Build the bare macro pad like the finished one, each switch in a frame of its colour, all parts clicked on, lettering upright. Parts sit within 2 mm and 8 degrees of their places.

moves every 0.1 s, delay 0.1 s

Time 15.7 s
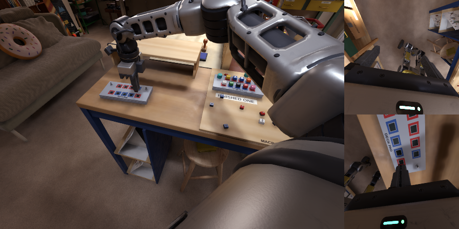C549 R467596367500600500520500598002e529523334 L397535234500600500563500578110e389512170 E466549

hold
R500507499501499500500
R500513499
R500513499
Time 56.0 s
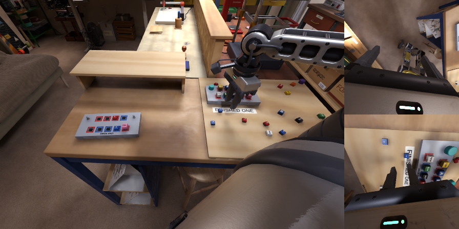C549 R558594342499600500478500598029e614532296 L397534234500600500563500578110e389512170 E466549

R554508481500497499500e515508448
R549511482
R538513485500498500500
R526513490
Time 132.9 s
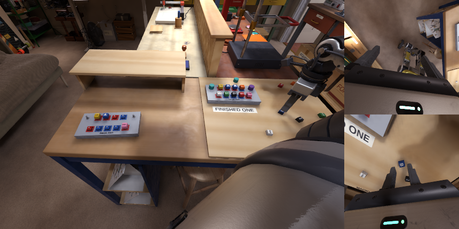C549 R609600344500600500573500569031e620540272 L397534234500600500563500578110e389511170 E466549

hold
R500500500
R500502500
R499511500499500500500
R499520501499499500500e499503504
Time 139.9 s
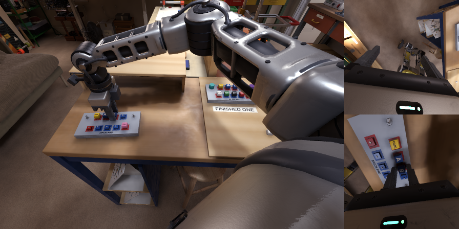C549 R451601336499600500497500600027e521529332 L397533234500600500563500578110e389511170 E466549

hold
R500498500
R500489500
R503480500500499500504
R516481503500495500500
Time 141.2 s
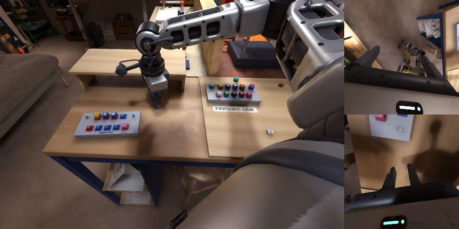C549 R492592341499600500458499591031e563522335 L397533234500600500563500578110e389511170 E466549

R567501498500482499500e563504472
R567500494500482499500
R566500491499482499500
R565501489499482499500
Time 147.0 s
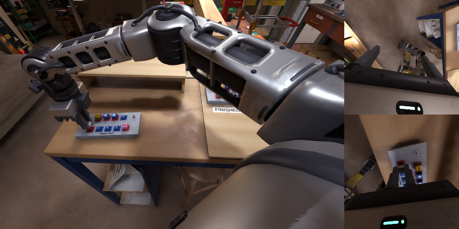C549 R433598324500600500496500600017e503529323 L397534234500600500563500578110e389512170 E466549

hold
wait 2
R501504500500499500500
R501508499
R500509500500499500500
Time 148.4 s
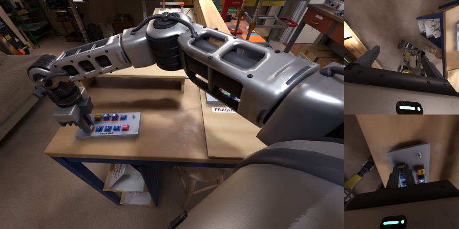C548 R432603324499600500495500600017e502532323 L397534234500600500563500578110e389512170 E466549

R501508500
R500505500
R500503500
hold
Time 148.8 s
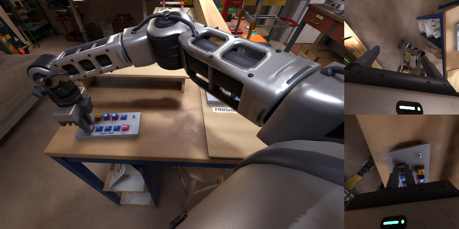C549 R433603324500600500495500600017e503531323 L397534234500600500563500578110e389512170 E466549

hold
R500501501
R500499501
R500498501
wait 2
R500498500500500500510
R501498500500500500509
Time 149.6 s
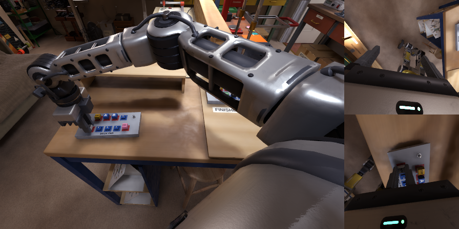C549 R433603323500600500495500600017e503531323 L397534234500600500563500578110e389512170 E466549

hold
hold
R499495500
R500484500
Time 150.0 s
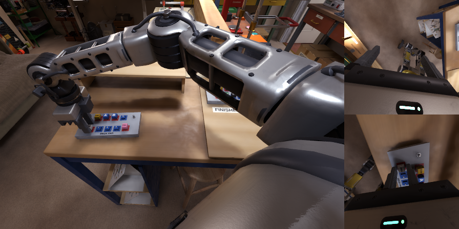C549 R433602323500600500495500600026e503531323 L397534234500600500563500578110e389512170 E466549

R508480502500502500505
R523485505500505500500
R539491509500509500500
R552494512500513500500
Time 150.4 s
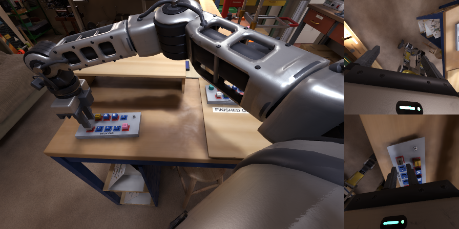C549 R437595324500600500498500600026e508526326 L397534234500600500563500578110e389512170 E466549

R559497513500515500500e557488521
R562498514500515499500e558490516
R562499513499514499500e559493511
R562499513499514499500e560494506
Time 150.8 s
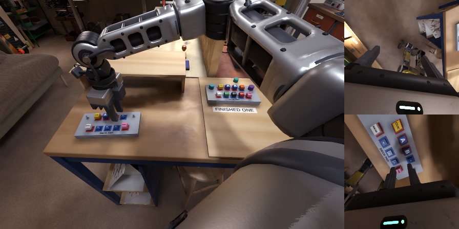C549 R461593330499600500519500598031e532521335 L397534234500600500563500578110e389511170 E466549

R563501512500515499500
R563501512500515499500
R562501511500515500500
R562500510500514500500
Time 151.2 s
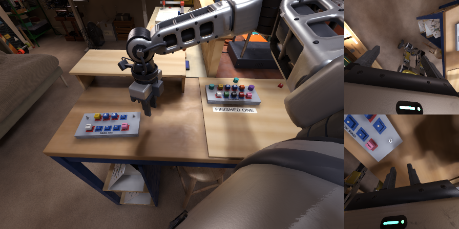C549 R488593335500600500540500592031e559520335 L397534234500600500563500578110e389511170 E466549

R563500509500514499500
R562500509499515499500
R562501508499515499500
R563500507500514499500
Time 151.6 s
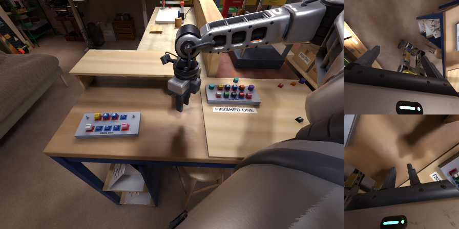C549 R515593339499600500559500581031e585524326 L397534234500600500563500578110e389511170 E466549

R563500506500514499500
R563500505500515500500
R563500505500515499500
R563500503500514499500e529520452
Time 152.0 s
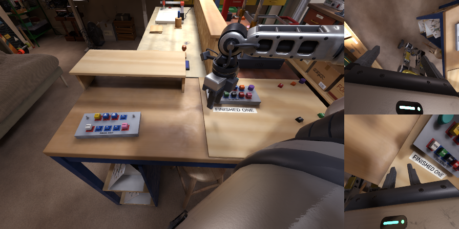C549 R543593341499600500575501566031e606531307 L397534234500600500563500578110e389511170 E466549

R563501502500514499500e523522453
R562501502500515500500e517520456
R563500501500515499500e512514461
R563500500500515499500e508511466
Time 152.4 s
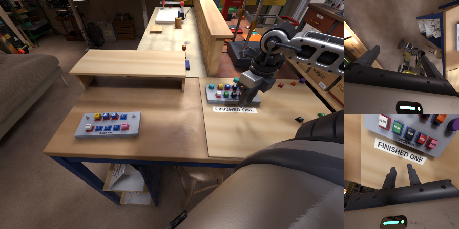C549 R570593342499600500588501548031e617539287 L397534234500600500563500578110e389511170 E466549

R563500499500514499500e506508469
R563500499500514500500e504506474
R562501498500515500500e502505481
R562501497500515499500e501503486
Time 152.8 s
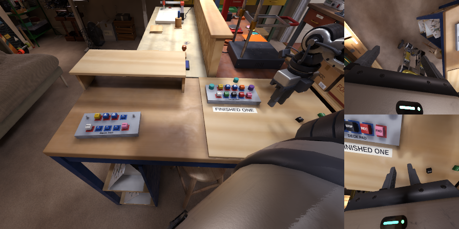C549 R597593342499600500596501528031e619543273 L397534234500600500563500578110e389511170 E466549

R562502497500514499500e501500490
R562505497500514499500e501498495
R559508497500514499500e500500500
R554510497500513499500e500499505
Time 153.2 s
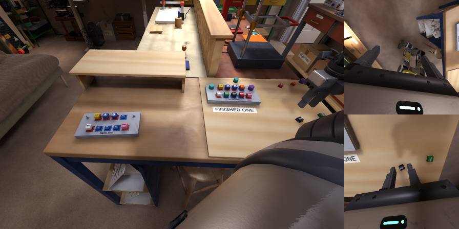C549 R624594340499600500600501506031e620544268 L397534234500600500563500578110e389511170 E466549

R543512498500510499500e499500506
R528514499500507499500
R515511501501504499500
hold
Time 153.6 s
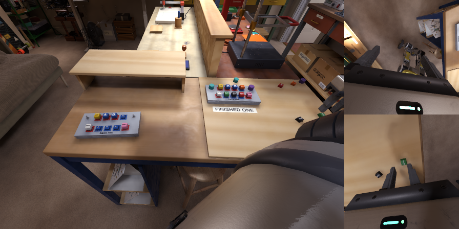C549 R643599338499600499600501491031e620544270 L397534234500600500563500578110e389511170 E466549

R501501501
hold
R500500500500501500500
hold
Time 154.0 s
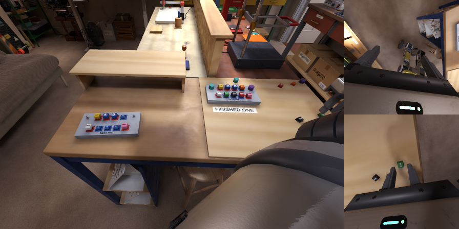C549 R645601338500600500599500489031e620545271 L397534234500600500563500578110e389511170 E466549

hold
R498510501
R497519502
R498517502
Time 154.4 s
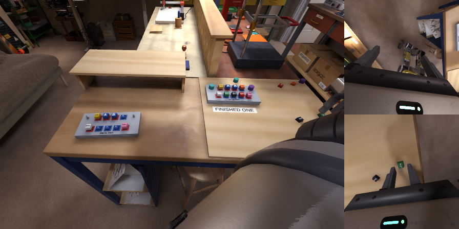C549 R644602339500600500599500488031e619545271 L397534234500600500563500578110e389511170 E466549

R500509501
R500503500
R500501500500499500477
hold
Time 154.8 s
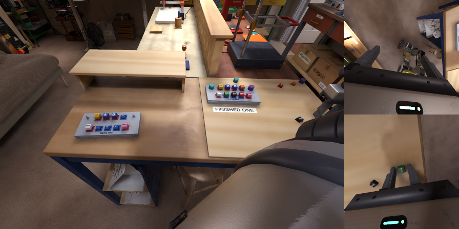C549 R644607339500600500599500488031e619546271 L397534234500600500563500578110e389511170 E466549

hold
hold
R500499500
R500491500
R498482500
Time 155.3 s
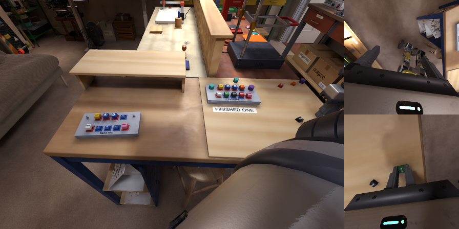C549 R644607339500600500599500489017e619546271 L397534234500600500563500578110e389511170 E466549

R487477501500497500500e501498497
R474477502499492500500e501498496
R457481504499488500500e501498496
R443485504500486500500e500501496
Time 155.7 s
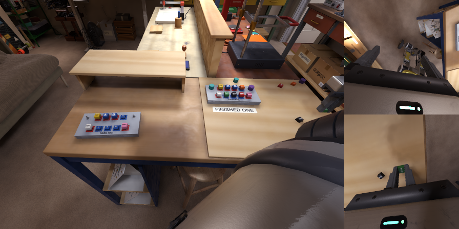C549 R638598339500600500600500495017e620544270 L397534234500600500563500578110e389511170 E466549

R437489504500485500500e500500499
R435493504500484501500e500498506
R434497504499484501500e499499513
R434499503499485501500e498498518
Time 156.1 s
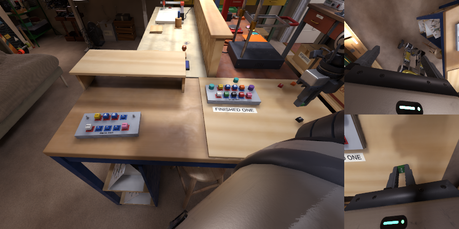C549 R612593341501600500599499517017e620544270 L397534234500600500563500578110e389511170 E466549

R434500503500485501500e497496522
R434500502500484501500e495493528
R434500501500484501500e493490533
R434500500500485501500e490486538
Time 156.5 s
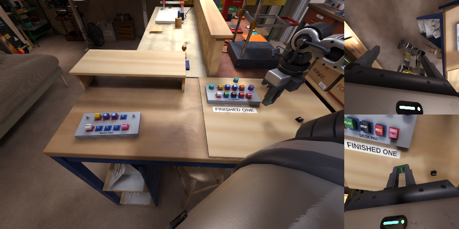C549 R584593343501600500592499539017e618542280 L397534234500600500563500578110e389511170 E466549

R435500499500485501500e485486542
R435500498500485501500
R435500498500485501500
R434501496500484500500
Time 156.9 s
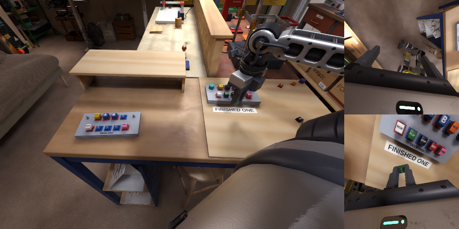C549 R556593342500600500581500559017e612535298 L397534234500600500563500578110e389511170 E466549

R434500495500484500500
R435500494500485501500
R435500494500485501500
R435500492500485501500e442483536
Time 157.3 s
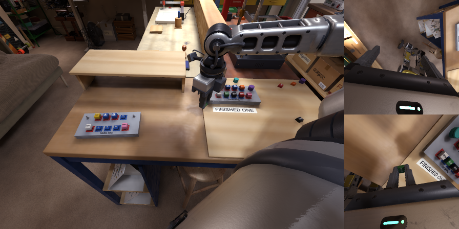C549 R528593340501600500564500576017e595526319 L397534234500600500563500578110e389511170 E466549

R435499491500485501500e439486530
R435499491500485501500e439488523
R436500489500484501500
R436500489500484501500
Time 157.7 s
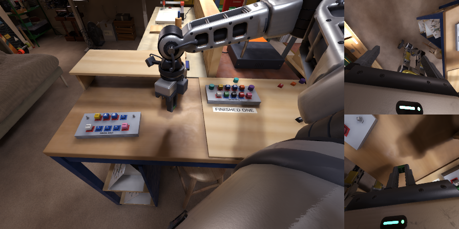C549 R499593336501600500545500589017e569519333 L397534234500600500563500578110e389511170 E466549

R436500488500485501500
R436500487500485501500
R436502486500484501500
R437504486500485500500
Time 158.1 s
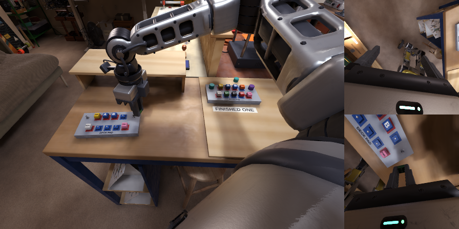C549 R472592331500600499524501597017e541519336 L397533234500600500563500578110e389511170 E466549

R442506488501486500500
R450508489501487501500
R463509492500490501500
R476510496500494501500
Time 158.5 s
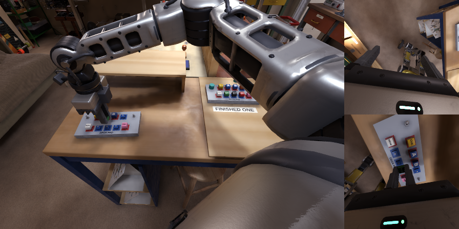C549 R446595325501600500502500600017e516524330 L397533234500600500563500578110e389511170 E466549

R489507499500497501500
hold
hold
hold
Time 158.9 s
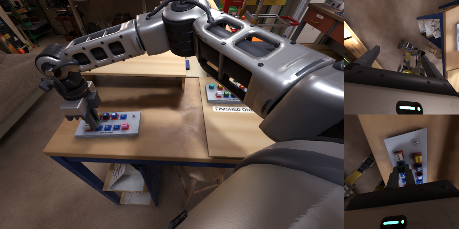C549 R440598324500600499496501600017e510526327 L397533234500600500563500578110e389511170 E466549

hold
R501503500501500499500
R501507500501501499500
R501509499e498501499
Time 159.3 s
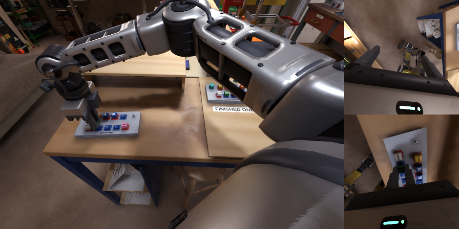C549 R440598324500600500496500600017e510526327 L397533234500600500563500578110e389511170 E466549

R501508500
R500509500
R500512500
R500514501
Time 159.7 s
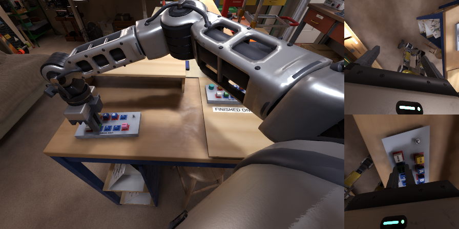C549 R440602324500600500497500600017e509528327 L397534234500600500563500578110e389512170 E466549

R500516501
R500516501
hold
R500511501
R500507501
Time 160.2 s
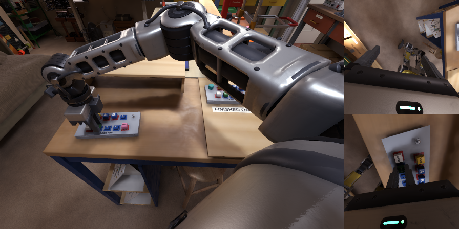C548 R440602324500600500497500600017e509529327 L397534234500600500563500578110e389512170 E466549

R500505501
R500503501
R500502501
hold
hold
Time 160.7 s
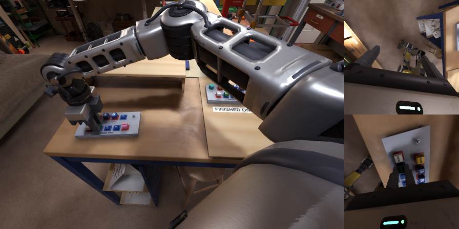C549 R440602324501600500497500600017e510528327 L397534234500600500563500578110e389511170 E466549

R500500501
R500499501
R500498501
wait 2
R500498501500500500510
R500498501500500500509
hold
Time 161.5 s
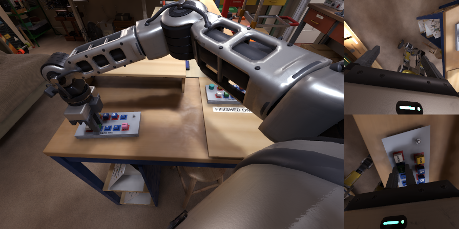C549 R440602324501600500497500600027e510528327 L397534234500600500563500578110e389511170 E466549

hold
R500495500
R500484500
R508479502500500500505
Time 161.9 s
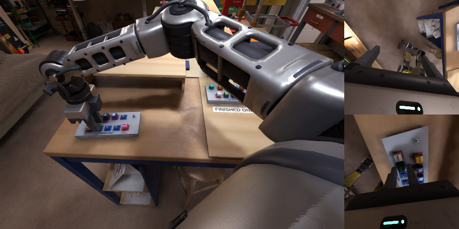C549 R440600324501600500497500600026e510527327 L397534234500600500563500578110e389511170 E466549

R524484506500499500500
R541491511500498500500
R555495515500497500500
R562496517500497500500
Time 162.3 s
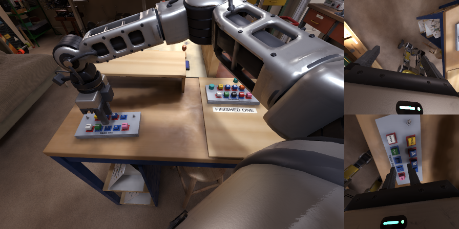C549 R453594327500600500495500600031e520522331 L397534234500600500563500578110e389511170 E466549

R564498517500497500500e562491510
R565499516500496500500
R565500515500496499500
R565500514499497499500
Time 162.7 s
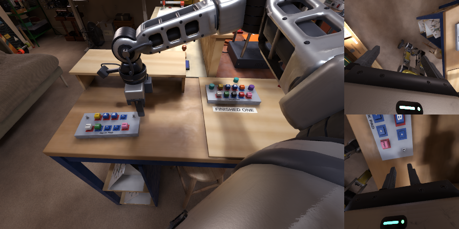C549 R481592334499600501490499599031e548519336 L397534234500600500563500578110e389511170 E466549

R566500513499497499500
R567500512500497499500
R566500510500497499500
R566500508500497499500
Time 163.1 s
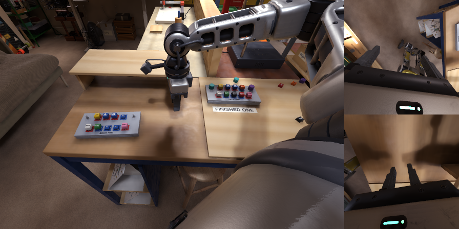C549 R509592340500600500485499599031e576521330 L397533234500600500563500578110e389511170 E466549

R566500507500497499500
R567500505500497500500
R567500503500497500500
R567500501500497499500
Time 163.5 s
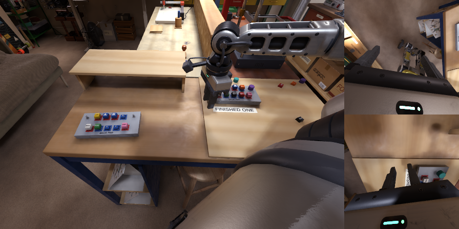C549 R538592342499600500480500598031e601528314 L397534234500600500563500578110e389511170 E466549

R567500500500497499500e531523448
R567501498500497499500
R566501496500497499500
R567500495500497499500
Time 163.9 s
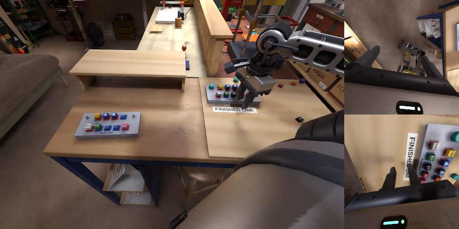C549 R567592341499600501476499597031e615538291 L397534234500600500563500578110e389511170 E466549

R567500494500497499500e509512457
R567502493500496499500e505510463
R566505492500496499500e503506468
R562508492500497499500e502502473
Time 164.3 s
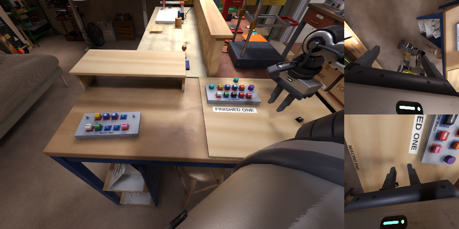C549 R596593338500600501470499596031e620543271 L397534234500600500563500578110e389511170 E466549

R557510492500497499500e501501480
R545512494e500502488
R530514496500498500500
R516512498
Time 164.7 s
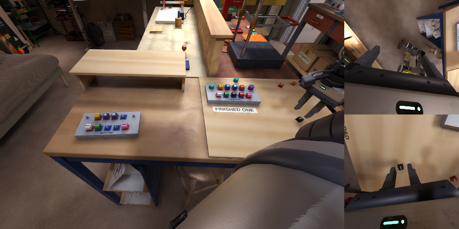C549 R618598334500600500467500594031e620544262 L397534234500600500563500578110e389511170 E466549

hold
R501501500500500499500
hold
hold
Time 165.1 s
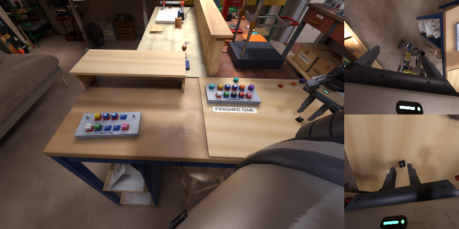C549 R621600334500600500466500594031e620544261 L397534234500600500563500578110e389511170 E466549

R499511501
R499521502499500500500
R499518502
R499510501e499505501
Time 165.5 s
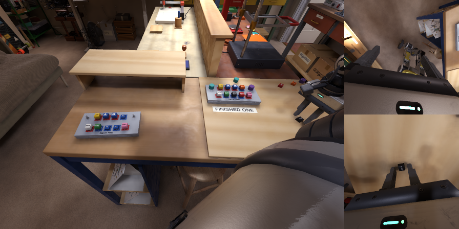C549 R620605334500600499466501594031e620545262 L397533234500600500563500578110e389511170 E466549

hold
R500501499500500500477
hold
hold
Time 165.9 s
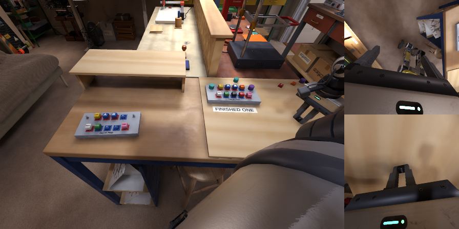C549 R620607335500600500466500594017e620546263 L397533234500600500563500578110e389511170 E466549

hold
R500499500
R500492500
R498482500
R488477502500501500500
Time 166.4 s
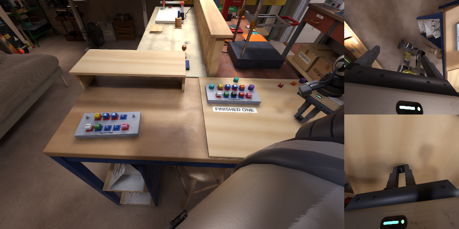C549 R620604334500600500466500594017e620545263 L397533234500600500563500578110e389511170 E466549

R475477504500502500500e500498506
R458480508500502500500e499501513
R445485509500503500500
R438490509500503500500
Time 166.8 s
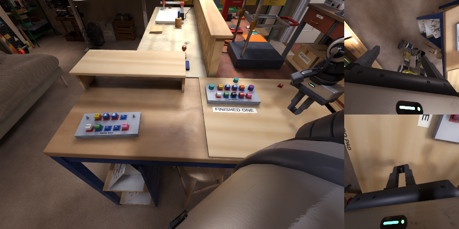C549 R606595337501600500469500595017e620545265 L397534234500600500563500578110e389511170 E466549

R436493509500503501500e497495531
R436496508500503501500e494494537
R436499507500504501500e492490540
R436500506500504501500e488487544
